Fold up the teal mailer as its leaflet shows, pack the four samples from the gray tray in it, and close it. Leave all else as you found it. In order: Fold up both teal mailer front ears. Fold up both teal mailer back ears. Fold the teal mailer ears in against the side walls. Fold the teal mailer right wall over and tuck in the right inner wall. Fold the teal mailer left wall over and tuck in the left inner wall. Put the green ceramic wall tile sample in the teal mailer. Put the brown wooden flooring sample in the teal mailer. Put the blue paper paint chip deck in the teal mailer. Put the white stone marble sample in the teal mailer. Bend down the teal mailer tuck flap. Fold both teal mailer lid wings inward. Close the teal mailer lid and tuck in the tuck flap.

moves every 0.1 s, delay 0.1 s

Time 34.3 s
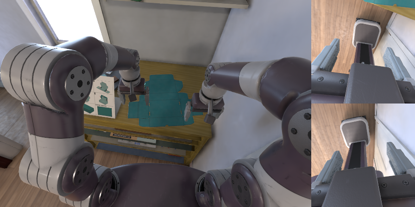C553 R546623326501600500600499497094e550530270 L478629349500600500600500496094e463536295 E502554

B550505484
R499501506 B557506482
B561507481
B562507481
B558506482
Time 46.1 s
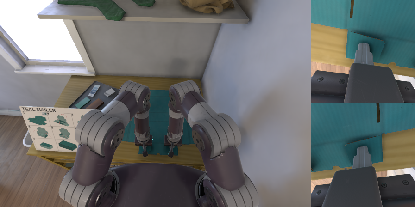C553 R526719328500600499600499498000e525592327 L484719328499600500600501497000e484592326 E502554

R501491500 L500490499
R502479500 L498478500
R504464500 L496463500
R506456502 L494456503
R510462511 L491462513
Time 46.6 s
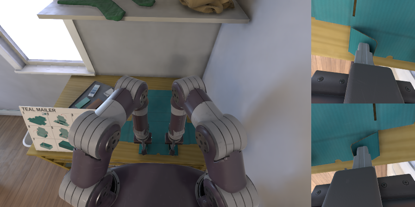C553 R527709329500600500600500498000e527584325 L483709328500600501600500497000e483584324 E502554

R514474522 L487474524
R515486526 L486486527
R514494524 L487495525
R513499520 L488499520500500500500
R513499518 L488499518
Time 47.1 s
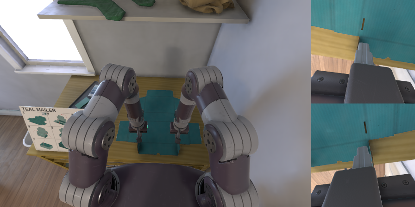C553 R534699340500600499600500498000e536573324 L477699340500600500600500497000e475573325 E502554

R514499519 L487499520
R521504527 L480504528
R529510536 L473509538
R534515540 L468514543
R535516541501500500500 L467515543
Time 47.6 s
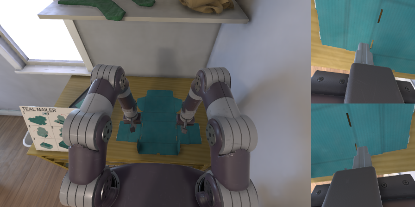C553 R545702355500600499600500498000e545578330 L467702355501600500600499497000e466577332 E502554

R532516540 L470516542501500501500
R528517540 L474517542
R521521540 L482520541
R513523537 L490522537
R505525524 L497525524
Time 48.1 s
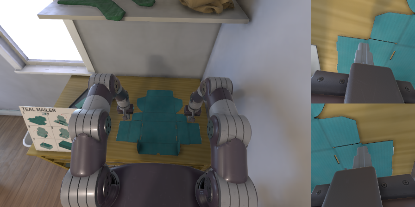C553 R559712376500600499600500498000e556594337 L454712377500600499600500497000e455593339 E502554

R500524510e500527508 L500524510
R499520501 L501520501
R499514499 L501513499
R499508499 L501508499
hold
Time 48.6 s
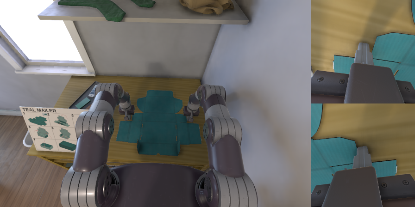C553 R560722381501600500600499498000e556608341 L453723382500600500600500497000e455608342 E502554

hold
R498504499 L506502500
R496502499 L510501500
R495502500 L511501500
R495501499 L507500499
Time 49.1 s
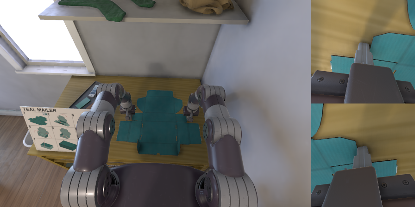C553 R560722381501600500600499498000e556608340 L455723382500600500600500497000e456608342 E502554

R495496499 L504495499
R494489499 L504489498
R493483499 L506483498
R491480498 L508480498
R490481498 L509480498
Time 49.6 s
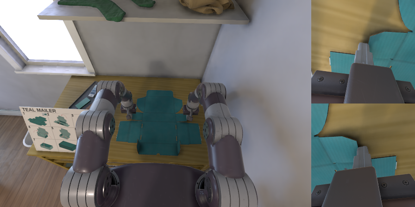C553 R558717381502600500600498498000e555602339 L457717382499600500600501497000e458602341 E502554

R490485499 L509485498
R499500499 L501500499
R508514498 L492514499
R510522498 L490522499
R507521499 L492521499
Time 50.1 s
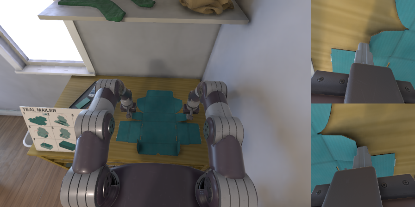C553 R559717381501600500600499498000e555602339 L456717382499600500600501497000e457602341 E502554

R503513499 L496513498
hold
hold
hold
R500499499 L500499500
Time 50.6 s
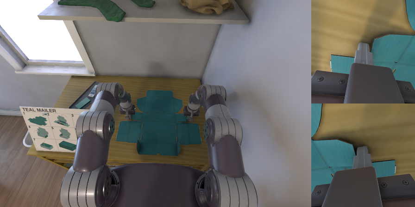C553 R560722381500600500600500498000e556607340 L455722382500600500600500497000e456607341 E502554

hold
hold
R500498498
hold
hold
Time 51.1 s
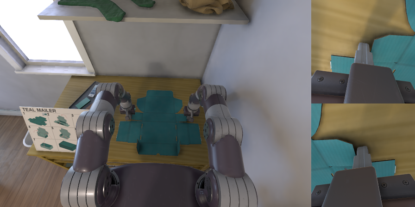C553 R560722380500600500600500498000e556607340 L455722382500600500600500497000e456607341 E502554

hold
R497499499 L502500499
R494498499 L504498499
R493490499 L506490499
R492481499 L507481498
R487475499 L513474498
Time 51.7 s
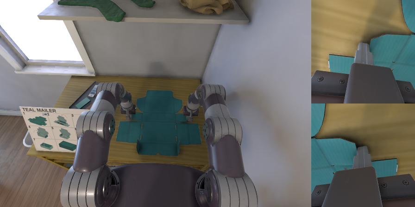C553 R559720380501600500600499498000e555605339 L456721382500600500600500497000e457606341 E502554

R480473499 L520472497
R471476499 L529476497
R464482499 L536483497
R459493500 L541494497
R459502501 L541501498
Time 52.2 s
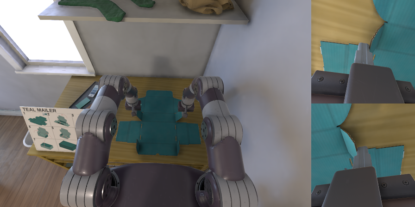C553 R547708381501600500600499498000e548595339 L468709382499600500600501497000e464595340 E502554

R462514500 L537514496
R469523499 L531523497
R479527499500500501500 L521527498
R488525500 L512525499
R495515500 L505516499
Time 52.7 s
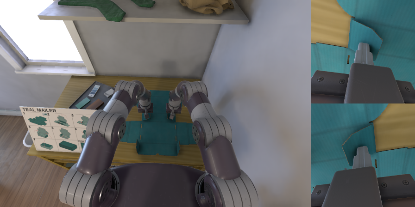C553 R530716381501600500600499498000e536603338 L485717381499600500600501497000e475604339 E502554

R499504500 L501505499
R501490499 L499491499
R502477499 L498478499
R504462499 L496461499
R505454497500499500500 L495453497500501500500
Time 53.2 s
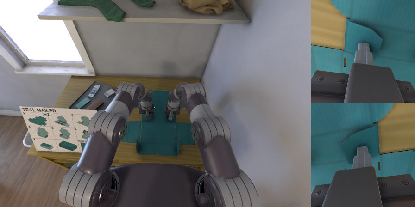C553 R529714381500600500600500498000e536599337 L486715381500600500600500497000e475600338 E502554

R505457490500492500500 L494457491500508500500
R505469482500483500500 L494469482499517500500
R505480474500474500500 L494480474499526500500
R505486469499468499500 L493487469500533500500
R505489465499464499500 L493490466500536501500
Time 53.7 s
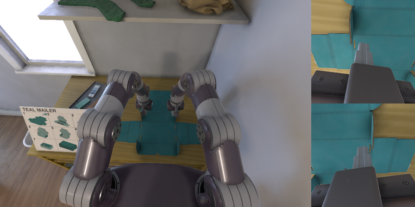C553 R531698373500600501597500526000e538581333 L483698373500600501595500469000e473582333 E502554

R505491463500464500500 L493491465500536501500
R506496461500464500500 L492494464499536500500
R507500459500464499500 L490498463499536500500
R508504458499464499500 L489502463500536501500
R508505457499465499500 L489503463500535501500
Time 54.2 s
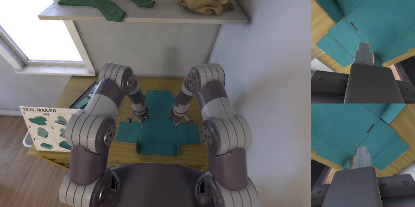C553 R534695356500600501566499575000e538573328 L479695357500600501562500421000e472574328 E502554

R508506457500465500500 L490503463499535500500
R507506459500466500500 L490503465499533500500
R507505467500472499500 L492502471500528500500
R504503476499480500500e500501502 L494501479500520500500e499499496
R502501486499489500500 L497501489500511500500
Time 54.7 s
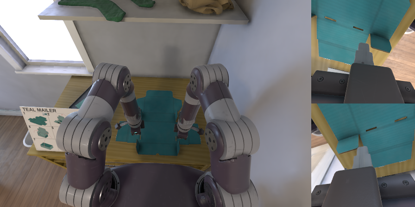C553 R538698336500600501512499599000e539572326 L474697339500600500507500400000e471571325 E502554

hold
L500500499
hold
hold
hold
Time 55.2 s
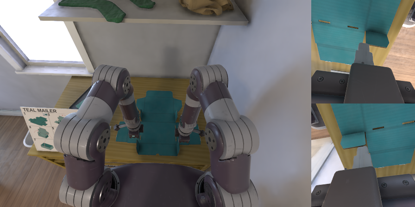C553 R538700333500600500502500600000e539573326 L474699336501600500497500400000e471572324 E502554

hold
L500499499
L500498499
hold
hold
hold
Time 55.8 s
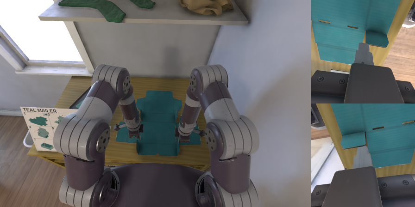C553 R538700333500600500502500600000e539573326 L474698337501600500497500400000e471572324 E502554

R498506500 L498500499
R496513500501501500500 L497500500500500501500
R497514500 L497500500
R498511501
R499505505
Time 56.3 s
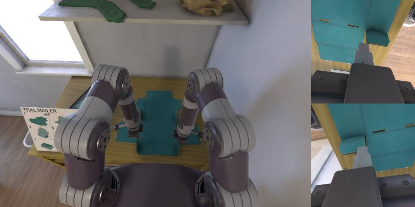C553 R537704333500600500503500600000e538577328 L473698337500600500497500400000e470572324 E502554

R500505511
R501505519
R501506524
R500509527 L500501501
R501512526 L500503501
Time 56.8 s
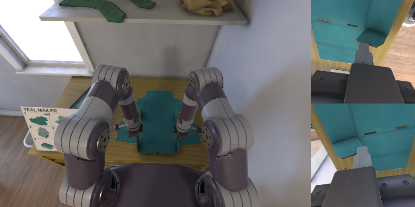C553 R537705343500600500503500600000e539579330 L473699337500600500497500400000e470572325 E502554

R501513518 L501505504
R501510511 L501506508
R500503509 L501506510
R499495512 L500506511
R499486521 L500508515
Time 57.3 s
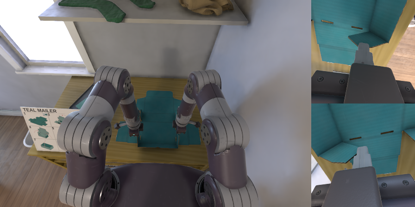C553 R537707350500600500503500600000e540582332 L473701340500600500497500400000e470575326 E502554

R499480530 L500511519
R500481538 L501517522
R501486543 L501520522
R502494544 L500516513
R503502540 L499507500
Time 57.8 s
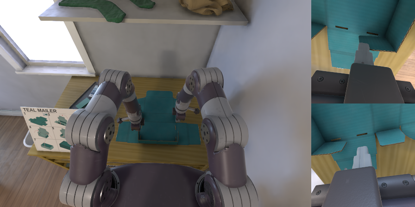C553 R538700368500600500503500600000e541581333 L473707352500600500497500400000e470582331 E502554

R502509524 L499493485
R500512508 L499483472
R499512500 L498482465
R499511497 L499485468
R499506493 L501485485
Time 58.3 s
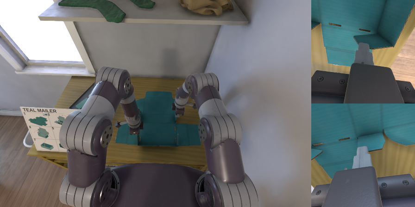C553 R538704377500600500503500600000e542590337 L473702342500600501497501400000e470577328 E502554

R500505488 L502485506
R500506484 L502489526
R500506482 L502494538
R500507478 L503498548
R500508477 L503500552
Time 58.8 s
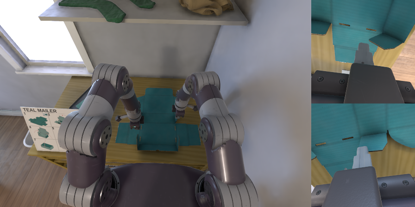C553 R538704373500600503503497600000e542586335 L474697354500600500497500400000e469575328 E502554

R500511474 L502503549
R499514473 L500505541
R499516476 L500507526
R500515482 L500507511
R500510485 L500507499
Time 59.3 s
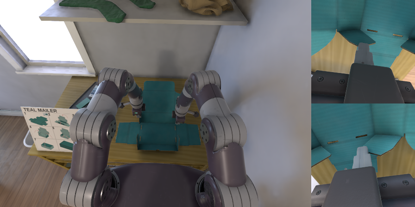C553 R538706364500600502503498600000e541585335 L474700372500600500497500400000e469584336 E502554

R499503485 L500507491
R499490481 L500507485
R499480475499500500512 L499510480
R499475470 L499513478
R499478467499500500535 L499515478
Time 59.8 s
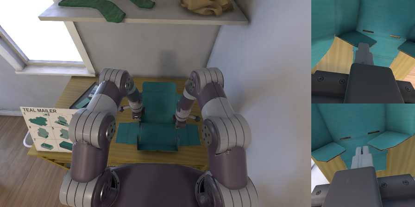C553 R537700353500600501503499600012e540576330 L474703365500600501497501400000e469583334 E502554

R500488468 L499516482
R500497473 L499514488
R500501484 L499511494499500500500
R500500494
hold
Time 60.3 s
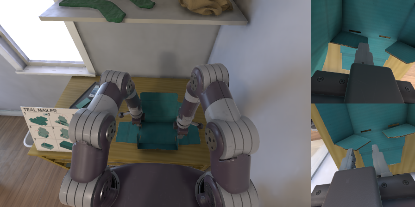C553 R537697342500600500503500600037e539571326 L474707360500600500497500400000e469585334 E502554

R500499499
hold
R500501500
R498507504500499500500
R498512509
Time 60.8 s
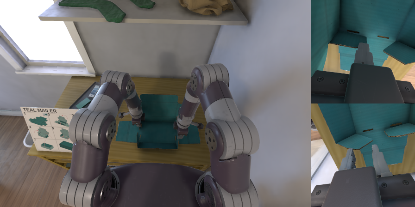C553 R537698342500600500503500600037e539572326 L474707360500600500497500400000e469585333 E502554

R498511516
R500508520
R501510520
R501511520
R500512518
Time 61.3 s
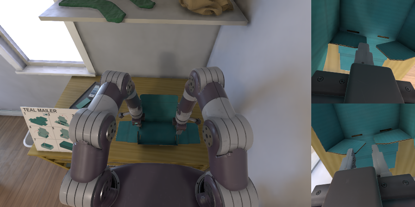C553 R537702351500600500502500600037e540578330 L474707360500600500497500400000e469585333 E502554

R500513514
R500512507
R500510500501500500490 L500500498
R500507497 L500494498500497500500
L500489498500493500510
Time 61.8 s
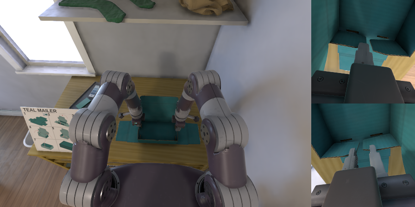C553 R537706357500600500502500600026e540583333 L474707359500600500498500400000e469585333 E502554

L499490498500484500506
L499494497500476500500
L499497497500470500507
L499498496500468500519
L498498495500467500500
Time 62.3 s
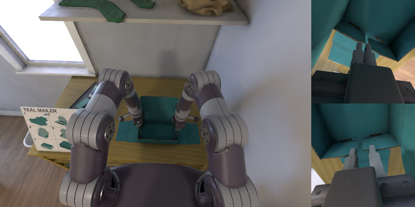C553 R537707357500600501502499600026e540583333 L473704359500600500535500406020e469582332 E502554

L498498496500467500510
L499498496500466500500
L499498496500466500511
L499499496500466500500
L499502497500466499509
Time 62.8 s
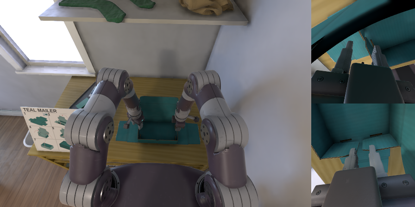C553 R537707357500600501502499600026e540583333 L472703357500600500583500444042e469581331 E502554

L499508498500467499500
L499512498500470500500
L499512499500476500500
L500509499500482500500
L500505499500491500500
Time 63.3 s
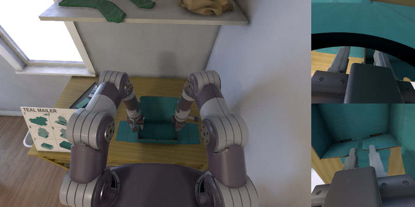C553 R537707357500600501502499600026e540583332 L472708356500600500600500495051e468585333 E502554

L500501500500497500500
hold
hold
R500504499 L502509499500501500500
R500505500 L504520500
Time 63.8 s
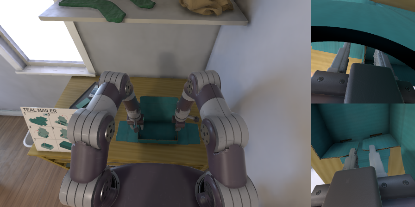C553 R537707357500600501502499600026e540583333 L472709356500600500600500498051e468585333 E502554

R500505501 L505527500500501500500
L505528501501501500487
L504524500
L502517500
L500508500
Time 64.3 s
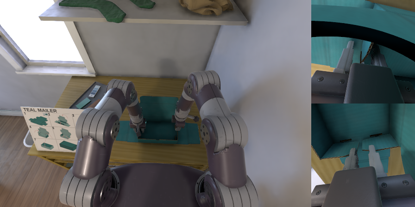C553 R537707358500600501502499600025e540584333 L474722356500600500600500497038e470597336 E502554

hold
L500502499500500500492
hold
hold
L500502500
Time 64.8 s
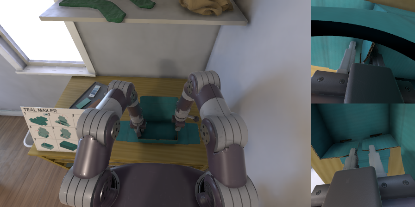C553 R537707358500600501502499600025e540584333 L474723357500600500600500497031e470599337 E502554

L500502500500500500481
hold
hold
hold
L500502499500500500487
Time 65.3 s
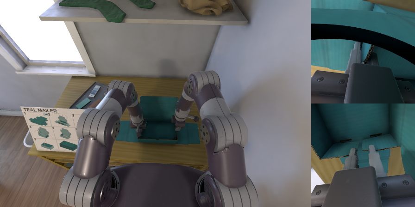C553 R537707358500600501502499600026e540584333 L474723357500600500600500497013e470599337 E502554

hold
hold
hold
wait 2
R498504500 L500504499
R496501500 L500506499
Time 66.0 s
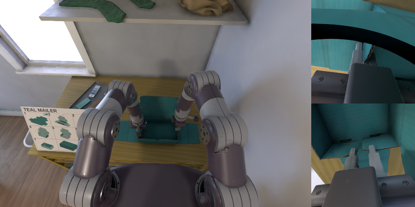C553 R537707358500600501502499600025e540584333 L474723357500600500600500497007e470599337 E502554

R496493500
R498486500499501500500
R506485499500509500500
R516490498500518500494
R525495497500526500500
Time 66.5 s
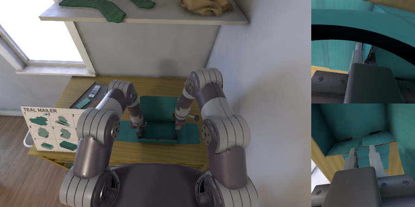C553 R538702358500600501511499599027e540580332 L474723357500600500600500497007e470599337 E502554

R531499497499531500492
R533500497500534500500
R533502497500534500495
R533504497500534500500
R533508497500534500494
